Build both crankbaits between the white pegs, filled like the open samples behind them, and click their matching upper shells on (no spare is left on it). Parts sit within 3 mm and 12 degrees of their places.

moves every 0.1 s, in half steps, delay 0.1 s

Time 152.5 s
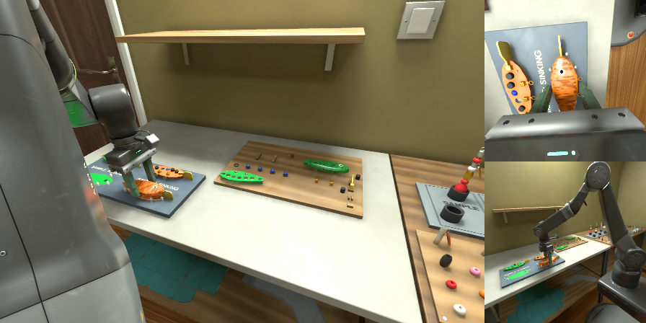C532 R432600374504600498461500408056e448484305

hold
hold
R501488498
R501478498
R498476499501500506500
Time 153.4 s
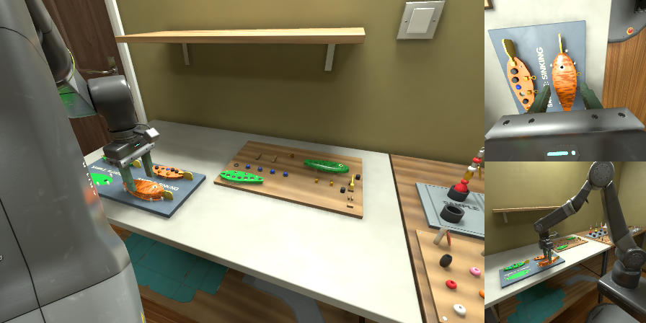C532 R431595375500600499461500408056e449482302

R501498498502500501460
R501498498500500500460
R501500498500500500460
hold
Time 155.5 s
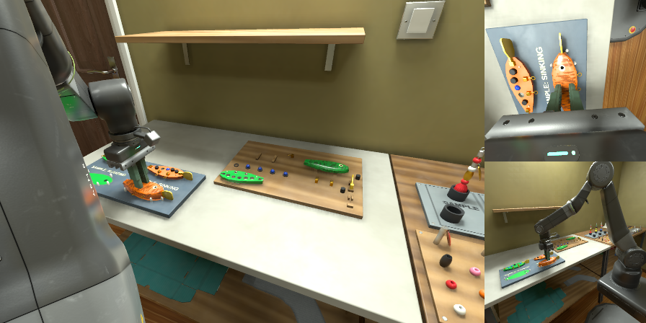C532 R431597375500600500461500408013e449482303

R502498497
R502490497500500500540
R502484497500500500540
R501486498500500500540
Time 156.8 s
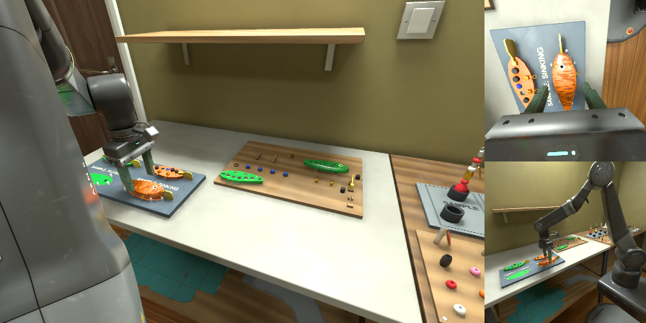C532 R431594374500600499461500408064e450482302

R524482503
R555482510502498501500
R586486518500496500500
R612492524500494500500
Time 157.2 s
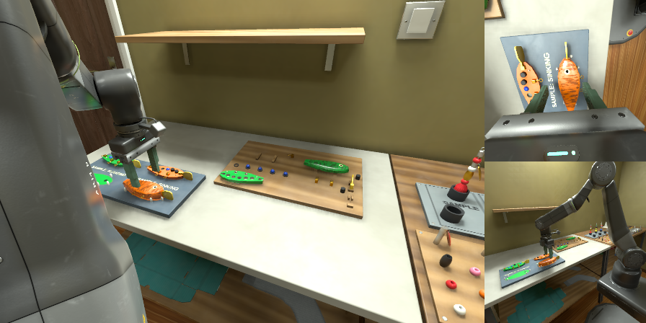C532 R440591376500600500462500408064e455480301

R626500528500492500500
R633504528500492500500
R633506528500494500500
R630508526501494498500
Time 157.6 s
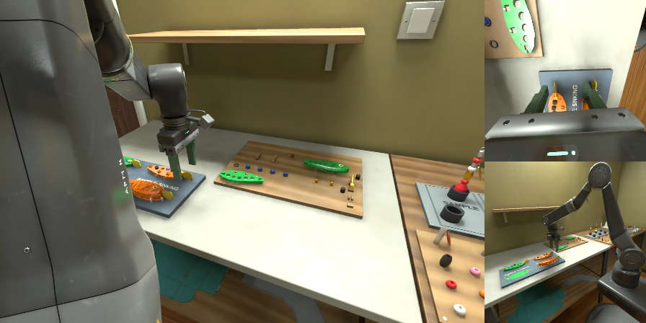C532 R467591383499600499467499406064e465482307

R619512524501494498500
R590518518
R561522512
R530516505
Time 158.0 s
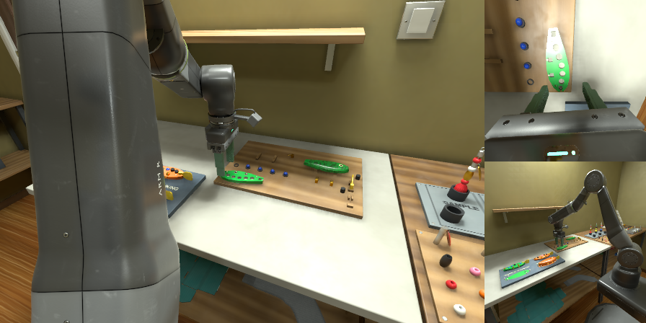C532 R490595388499600500470499405064e473485313

R511510502
hold
hold
hold
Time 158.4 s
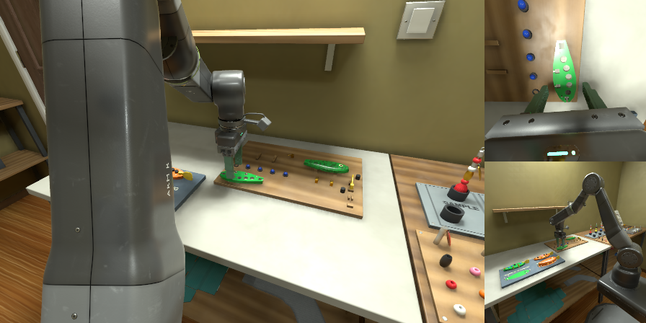C532 R493597389500600500470500405064e474486315

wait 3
R498500499
hold
R499498497
hold
R499500497
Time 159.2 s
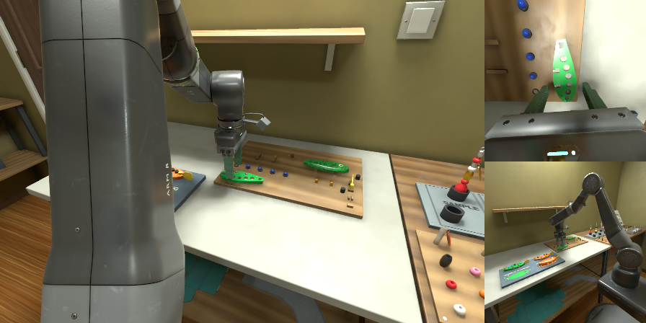C532 R493597389500600500470500405064e474486315

R501510498
R504520498
R504522498
R501520498
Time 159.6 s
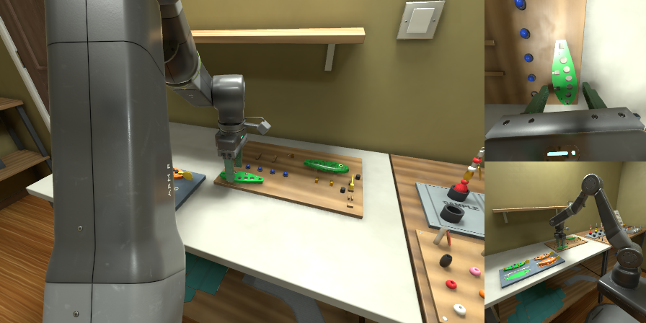C532 R493601389500600500470500405064e474487316

R499514497
R499508497
hold
R501500498
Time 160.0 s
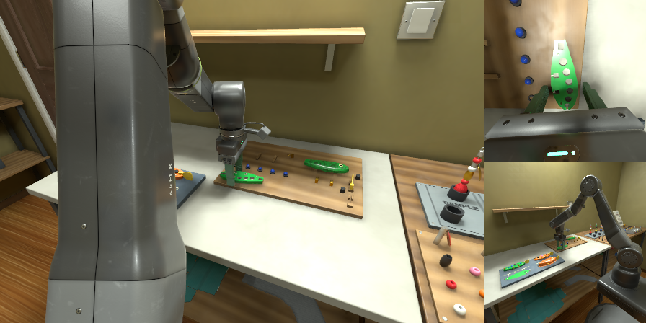C532 R493603388500600500470500405064e474488318

R501500498500500500479
hold
hold
hold
hold
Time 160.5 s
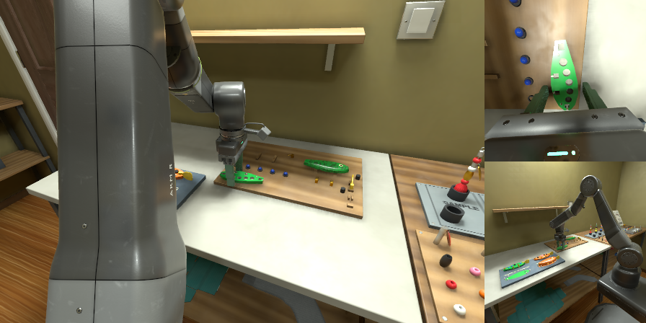C532 R493603388500600500470499405048e474488318

hold
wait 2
R500482500
R497466498500498500500
R482458498500494500500
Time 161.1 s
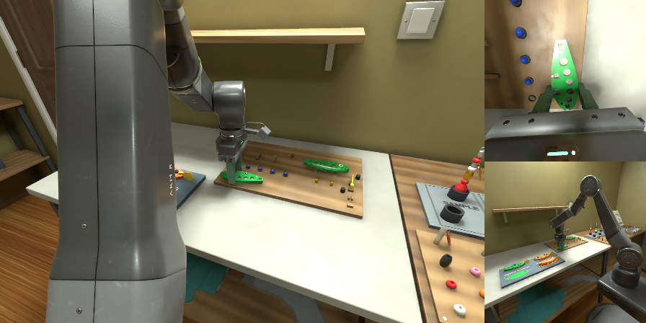C532 R493601389500600500470500405047e474487316

R462456500500484500500
R433464501500458500500
R412474502500432500500
R405486502500418500500
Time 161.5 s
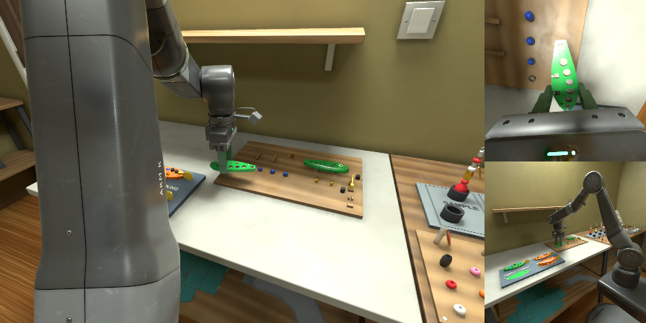C532 R482593389500600500493500400047e468484312

R406494503500412500500
R407498501499410502500
R407498501499410502500
R410498501501410503500
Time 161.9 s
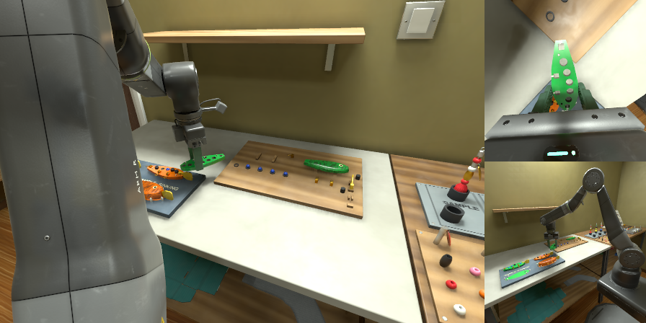C532 R461592390501600499557499418047e459485311

R410498501502410501500
R409498503500410500500
R407498501500410500500
R409498503499410502500
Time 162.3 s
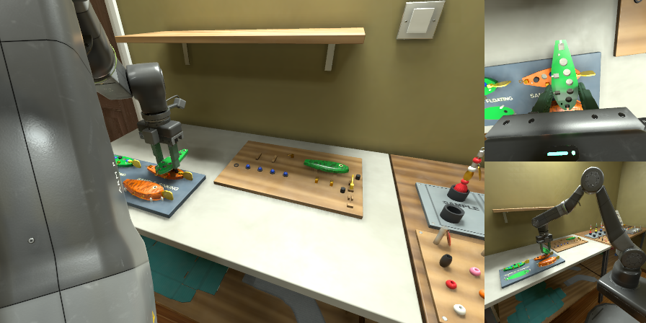C532 R441592391501600500596499473047e451487312

R410498501499408502500
R409498503502408501500
R409496503502410501500
R409498503500410500500
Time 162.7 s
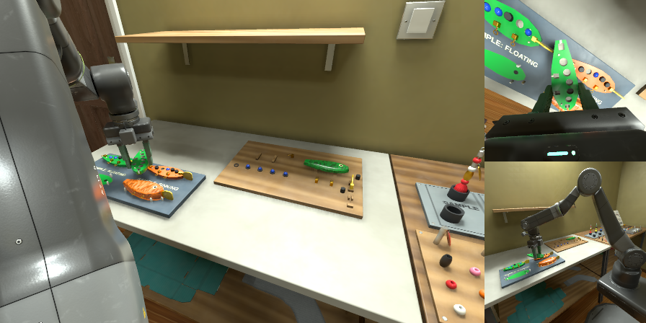C532 R420592391501600500591499541047e442490313

R409500503499412502500
R405504502499424502500
R407510501502440501500
R426516501502464501500
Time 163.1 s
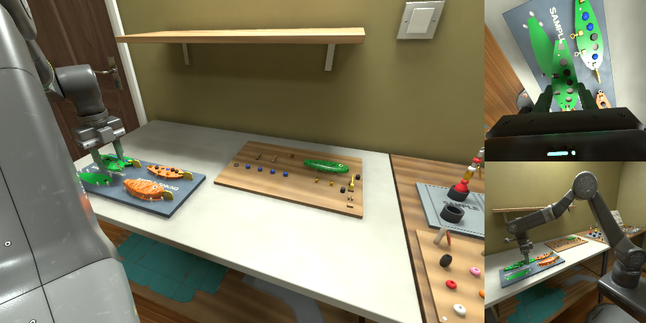C532 R399592392501600500550500586047e431496315

R453520499500486500500
R479516499
R494510499
R501502498501500503500
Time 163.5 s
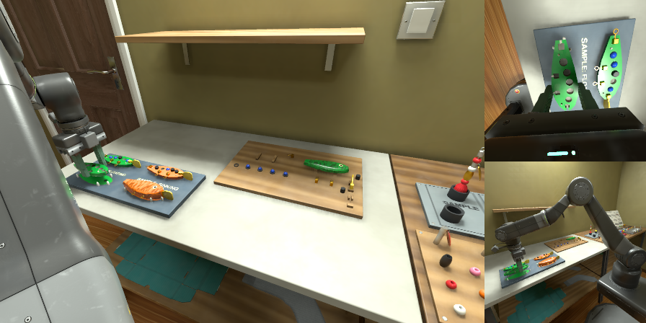C532 R390596393501600500540500592047e427499317

hold
R503498499
hold
hold
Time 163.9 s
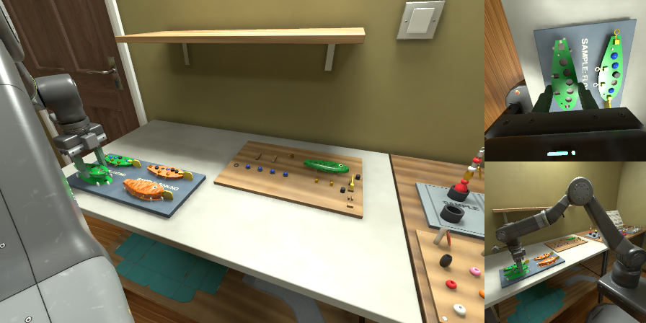C532 R390597393500600500540500592047e427499317

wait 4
R502504497
R500512496
R500514496
R501514498
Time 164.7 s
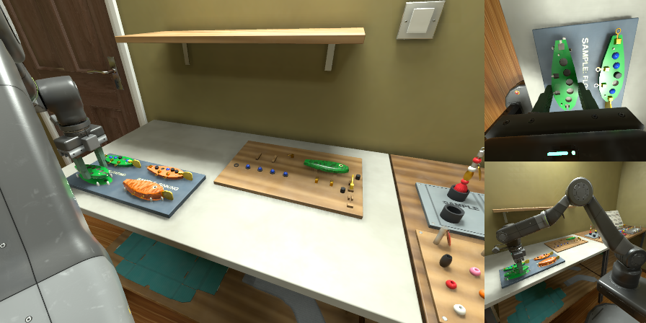C532 R390599392500600500540500592047e427500317

R501510498
R501510498
R501506498
R501504498
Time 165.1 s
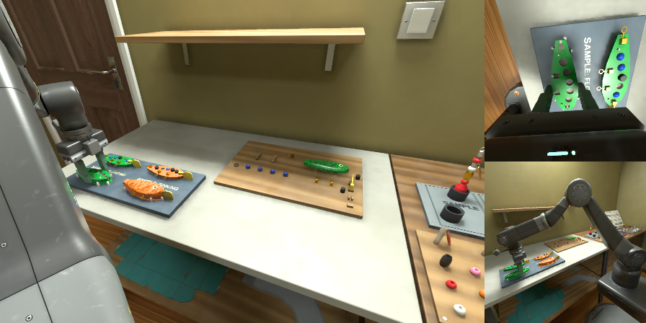C532 R390602392500600500540500592047e426500318

hold
hold
hold
R501488498499500494500
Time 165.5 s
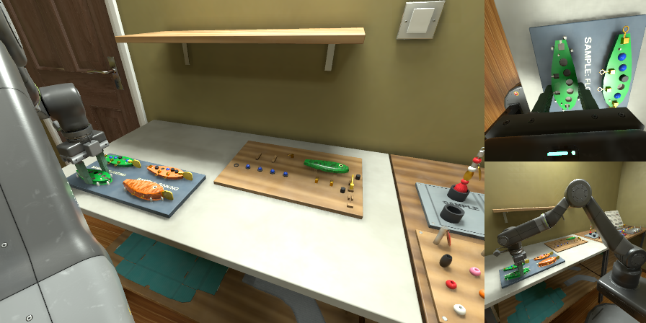C532 R390602392500600500540500592047e426500318

R501476498
R501474498499498497500
R504478498
R501486498
